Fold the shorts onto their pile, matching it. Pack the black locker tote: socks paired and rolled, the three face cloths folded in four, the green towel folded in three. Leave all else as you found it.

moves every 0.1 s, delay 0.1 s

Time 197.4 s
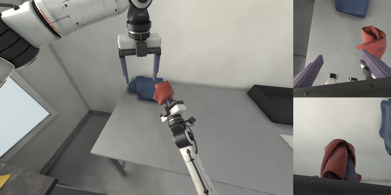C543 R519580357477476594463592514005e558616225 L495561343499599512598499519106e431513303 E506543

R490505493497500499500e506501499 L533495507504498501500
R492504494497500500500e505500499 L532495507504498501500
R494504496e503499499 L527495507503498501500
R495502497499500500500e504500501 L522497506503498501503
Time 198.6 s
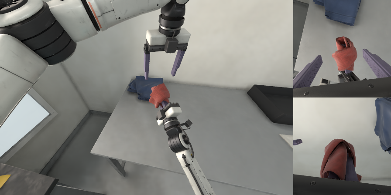C543 R514582354477480595463592510005e560616224 L514558347495598519597500524112e452510302 E506543

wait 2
L499497499
L497495498500501500495
L494492497
L492490496499501500491
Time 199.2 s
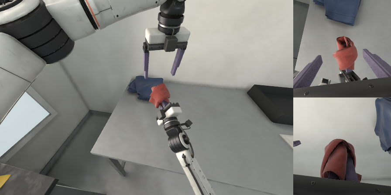C543 R514582354477480595463592510005e560616224 L512556346496598519597500523112e450509302 E506543

L490488495499501500500
L489489494499502500489
L488491494
L487494494499502501496
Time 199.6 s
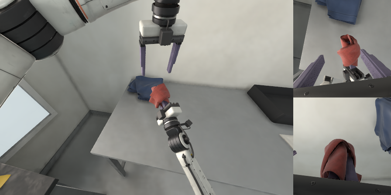C543 R514582354477480595463592510005e560616224 L508552344496598518598500521100e445508302 E506543

L485498493499502501500
L481500492499502500496e477497499
L476502491499503500500e470492496
L471503489499503500494e466493495
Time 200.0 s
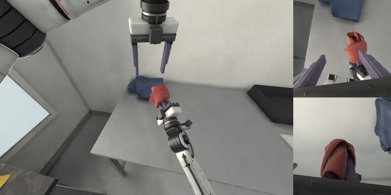C543 R514582354477480595463592510005e560616224 L501551341496598517598500518092e439507301 E506543

L467503488499504500500e462499495
L463504487499504500495e459505494
L460505487498505500500e458507492
L458505486498505500495
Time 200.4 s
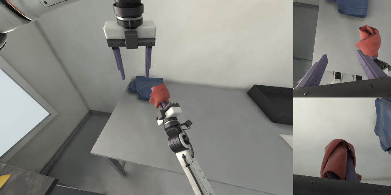C543 R514582354477480595463592510005e560616224 L483553335498599517599500510081e417507298 E506543

L457505486499504500500
L456506486499505500495
L456506486499505500500
L457506486499505500496
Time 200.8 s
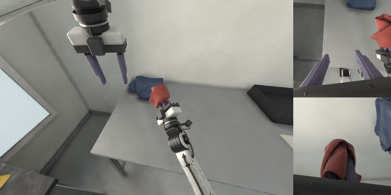C543 R514582354477480595463592510005e560616224 L464556328500599516600499503071e398512290 E506543

L459505487499504500500
L461505488499504500496e469511476
L464505489499504500500e473510476
L468504490499503500500e477510478
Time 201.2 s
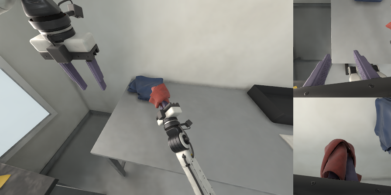C543 R514582354477480595463592510005e560616224 L446558323502599516600498496063e383518280 E506543

L474503491499503500500
L479503493499503501497
R500501500 L485503496
L490502497
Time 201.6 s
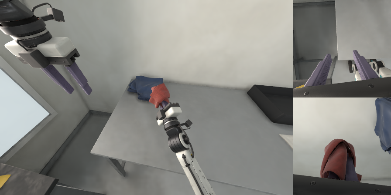C543 R514582354477480595463592510005e560616224 L437559320503599515600498492060e377521274 E506543

L495501498500500500500
hold
hold
hold
Re505500502
